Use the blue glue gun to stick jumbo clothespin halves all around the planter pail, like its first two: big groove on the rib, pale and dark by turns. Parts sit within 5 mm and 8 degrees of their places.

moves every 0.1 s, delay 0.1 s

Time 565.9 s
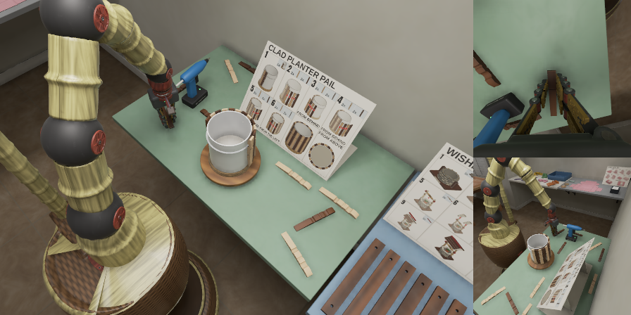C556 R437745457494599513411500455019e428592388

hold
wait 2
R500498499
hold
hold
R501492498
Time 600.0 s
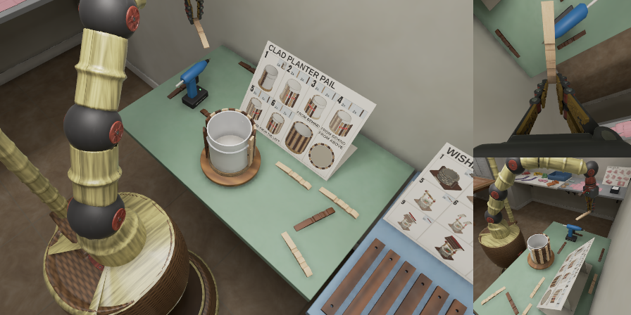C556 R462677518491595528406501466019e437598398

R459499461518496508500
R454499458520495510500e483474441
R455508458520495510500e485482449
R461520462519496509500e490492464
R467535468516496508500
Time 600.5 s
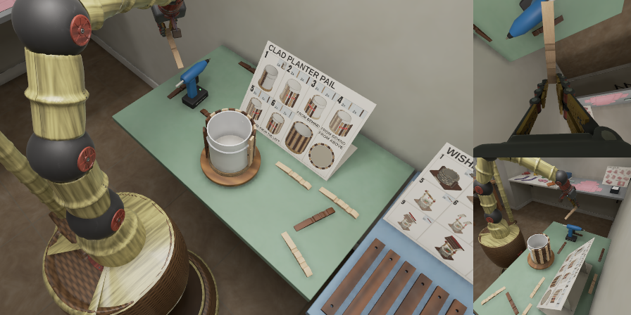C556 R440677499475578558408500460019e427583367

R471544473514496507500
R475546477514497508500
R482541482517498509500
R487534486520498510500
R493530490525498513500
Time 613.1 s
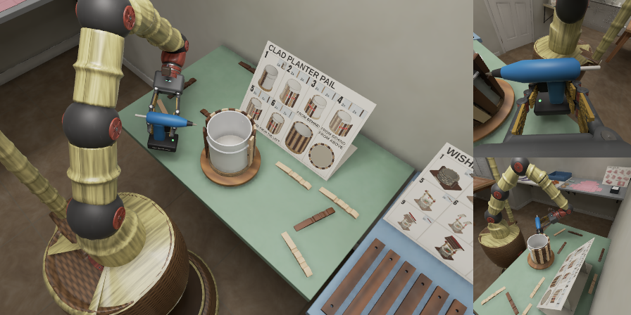C556 R441713421485550414402483507054e434604407

R514498495
R510498496
R505498498500500500500
hold
hold
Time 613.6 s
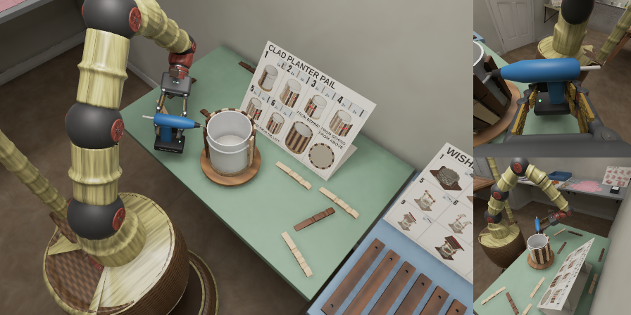C556 R447713419485549414402483507054e437604407

R500498499500500500494
hold
hold
hold
hold
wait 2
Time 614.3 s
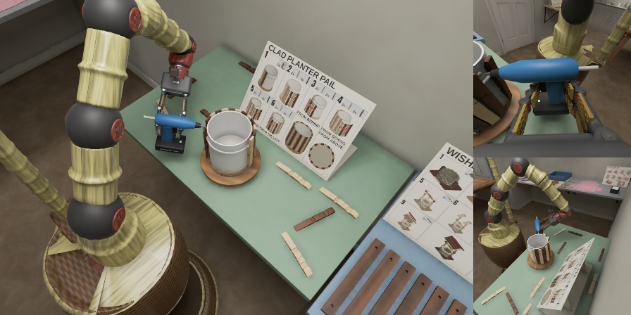C556 R447713419485549414402483507048e437604407

R500501498
R500505498
R500507499
R500508499
R500509499
R500509498
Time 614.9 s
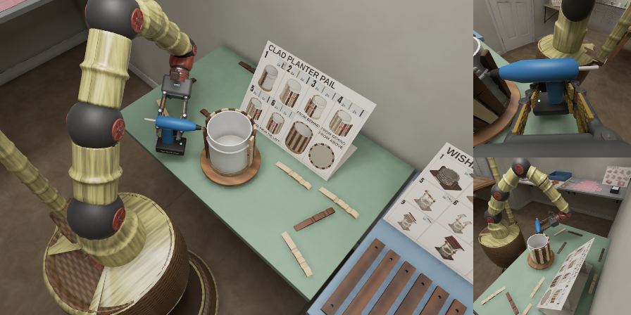C556 R447716419485549414402483507048e437606408

R500508499
R500506499500500500505
hold
hold
R500498498
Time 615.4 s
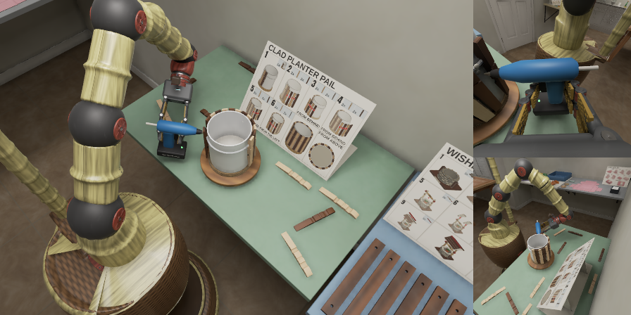C556 R447721419485549414402483507048e438609411

hold
hold
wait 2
R496495499
R492492501
R489489508500497499500
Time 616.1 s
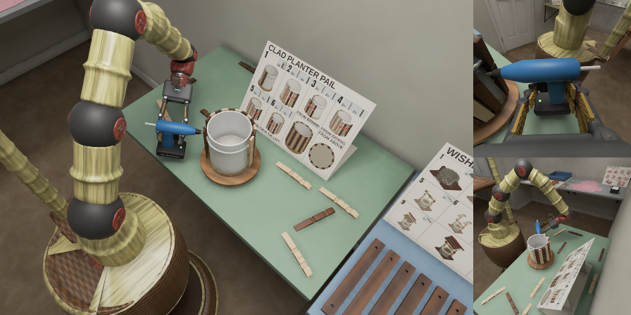C556 R446721419485549414402483507054e438608411

R490489517500493499500
R498494533500486498500
R508501548500480497500
R515505558501476496500
R517507561501474495500
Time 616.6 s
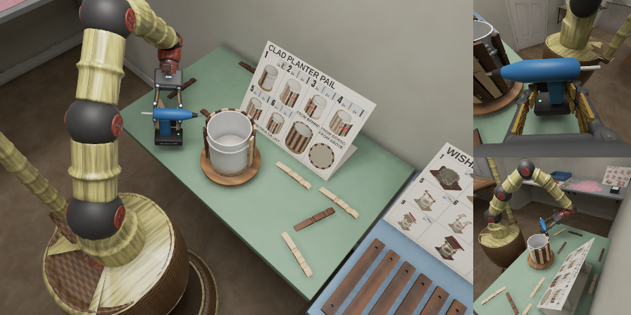C556 R444718433503549413402486489054e430612417

R518507562502473495500
R518507562502473496500
R518506562503472496500
R518507561503473496500
R516508556504475496500
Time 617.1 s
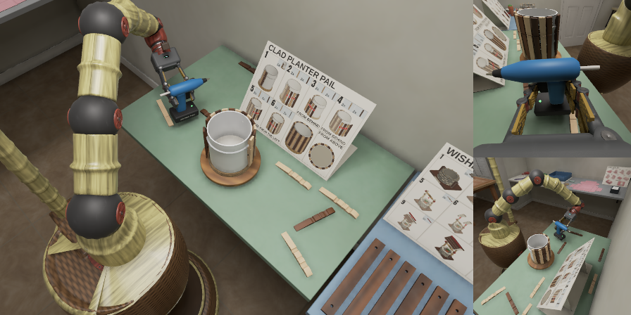C556 R453722463541550423414493450054e420628430

R514509548503479497500
R509511532503485498500
R505513516502491499500
R503510505
R502507500501498500526
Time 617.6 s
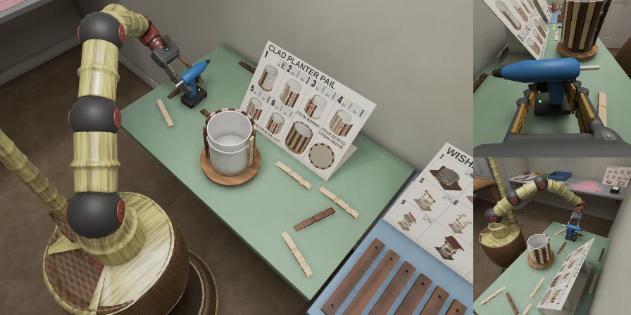C556 R459729487567550445437500422054e414638436

hold
R501502499
hold
hold
hold
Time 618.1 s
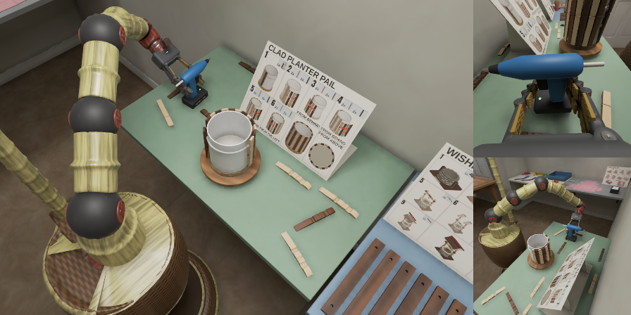C556 R459732488568550446438500421061e414639437

hold
R500498498
hold
hold
R496496501
R492493505
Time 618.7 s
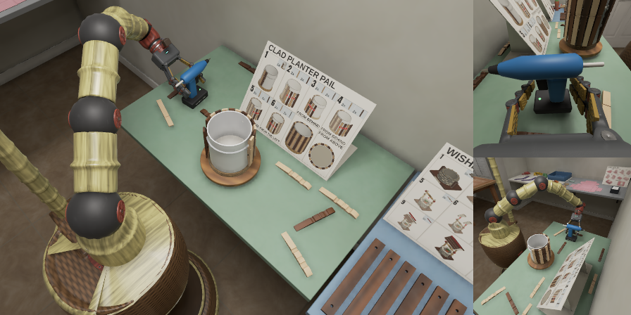C556 R459732488568550447438500421080e414639436

R485488510
R480485514
R474481519500501501500
R470480519502502502460
R468485511507505508460
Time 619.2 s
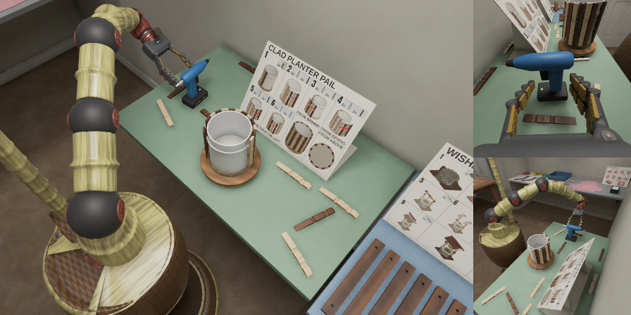C556 R449725496567551446437500422080e410642438

R469493499513508515460
R473501486521512522500
R475509477527516526460
R476512474530517527464
R476513475531517525500
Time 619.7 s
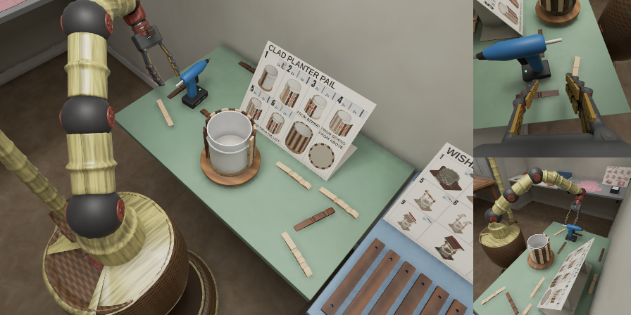C556 R434726492536583459424501435059e412625428

R478514477530516522500
R482519480525513518500
R488521485518509512500
R494519492510505507500
R498512496
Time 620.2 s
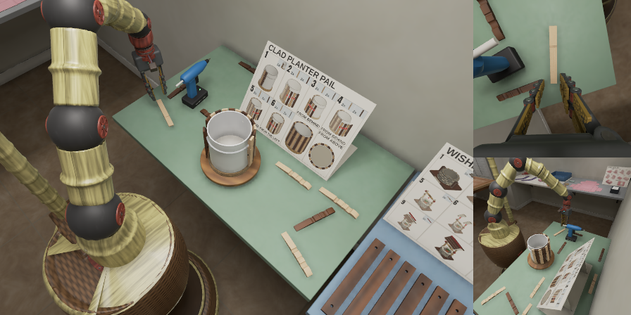C556 R425736483504600495411501454036e419601405

R500505498
hold
hold
hold
hold
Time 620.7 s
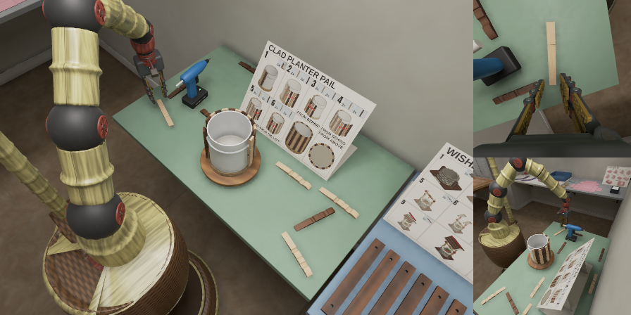C556 R425738483502600496411500455036e420601405

R500503498500500500496
R501507498
R501511498
R501511498
R500509498
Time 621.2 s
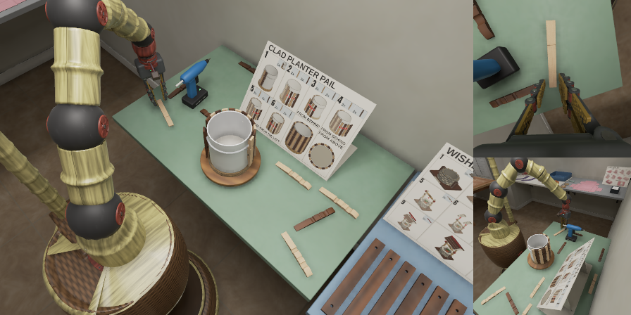C556 R425742483502600496411500455032e420603406

R500505498
hold
hold
R500499499500500500484
hold
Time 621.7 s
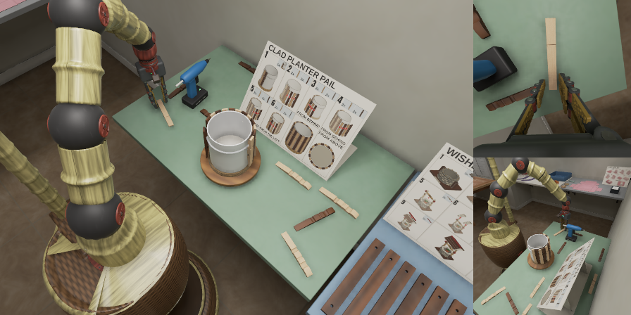C556 R425745483502600496411500455032e420604408

hold
hold
hold
hold
hold
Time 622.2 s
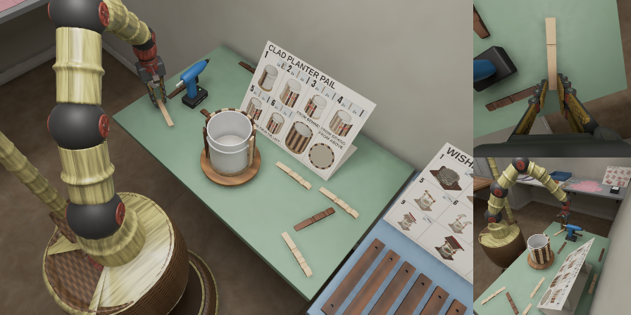C556 R425745483502600496411500455022e420604408

hold
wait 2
R500492498
R501486496499499499500
R506481488494496496500
R512481477487492493500
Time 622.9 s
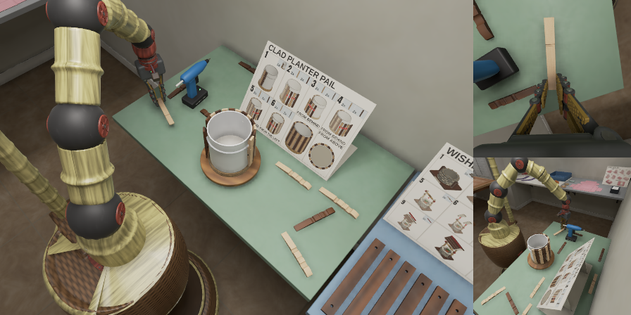C556 R425742482503600494411500454018e420603407

R519486466481487488500
R525492456476483483500
R528495452474481479500
R529495451474481476500
R529495451476481474500
